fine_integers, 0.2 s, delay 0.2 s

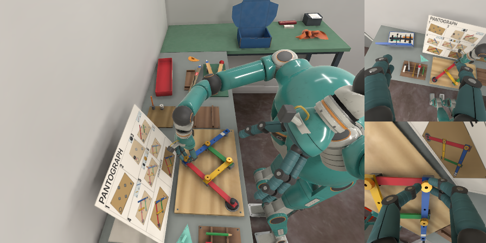R 523 64 58, -1 -1 -100, 70 -71 0, 14, tips 0 -16 145, 12 14 146, -12 17 147. L 378 376 434, 68 -2 -73, 3 -100 6, 126, tips 0 75 145, 12 -74 147, -12 -74 147. Base. Camera 505 652 809, 3 -73 -68, -100 2 -6
52292,6445,5767,29036,11918,-112,1434,0,-1602,14520,1152,1400,14619,-1151,1684,14689,37828,37634,43445,28866,814,11269,12610,0,7515,14544,1152,-7409,14653,-1151,-7409,14653,0,0,0

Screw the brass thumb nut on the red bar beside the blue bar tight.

52548,6405,5780,31348,-105,-100,0,0,-665,14141,1152,920,14440,-1152,1045,14485,37840,37596,43452,28869,812,11267,12610,0,7516,14544,1152,-7410,14652,-1151,-7410,14652,1,-4,1
